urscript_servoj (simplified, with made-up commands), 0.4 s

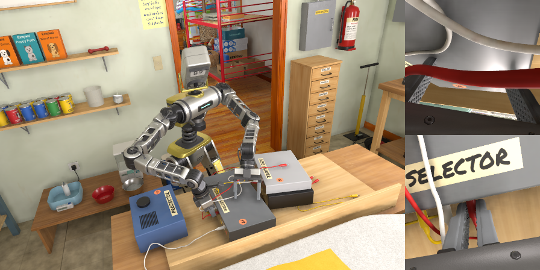R joints 56 73 -66 95 -89 69 -41, 441 -371 54, 15 24 -96, 85 -53 0, 11. L joints 69 -16 -76 49 -120 49 4, 534 -243 99, 34 -58 -74, 86 51 0, 87. Torso joints 396. Base. Camera 1061 -994 897, -63 62 -47, 74 67 -10
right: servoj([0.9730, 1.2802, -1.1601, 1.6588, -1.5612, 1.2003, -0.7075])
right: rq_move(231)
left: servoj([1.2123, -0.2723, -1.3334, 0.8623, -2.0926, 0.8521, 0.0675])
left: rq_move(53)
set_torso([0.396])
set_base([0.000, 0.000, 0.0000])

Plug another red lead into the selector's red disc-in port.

right: servoj([0.9620, 1.2550, -1.1509, 1.6421, -1.5319, 1.1511, -0.7262])
right: rq_move(255)
left: servoj([1.1965, -0.3066, -1.3467, 0.8055, -2.0828, 0.8461, 0.0435])
left: rq_move(50)
set_torso([0.395])
set_base([0.000, 0.000, 0.0002])
